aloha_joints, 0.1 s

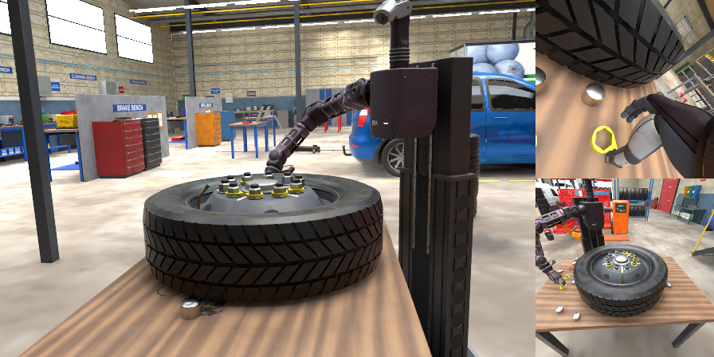R joints 19 80 -63 78 146 -24 -84, 366 -445 57, 0 0 -100, 86 51 0, 55, tips 12 5 105, 19 73 106, 5 73 105, -8 34 56, -18 33 50. Torso joints 698. Base. Camera 984 1214 463, -35 -92 -17, -93 36 -3
[0.327, 1.402, -1.100, 1.369, 2.544, -0.420, -1.462, 0.68, 0.012, 0.005, 0.105, 0.019, 0.073, 0.106, 0.005, 0.073, 0.105, -0.008, 0.034, 0.056, -0.018, 0.033, 0.050, 0.698, 0.000, 0.000, 0.000]

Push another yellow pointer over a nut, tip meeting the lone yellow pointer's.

[0.314, 1.386, -1.095, 1.357, 2.552, -0.414, -1.479, 0.68, 0.013, 0.005, 0.105, 0.019, 0.073, 0.106, 0.005, 0.072, 0.105, -0.008, 0.034, 0.056, -0.018, 0.033, 0.050, 0.698, 0.000, 0.000, 0.000]
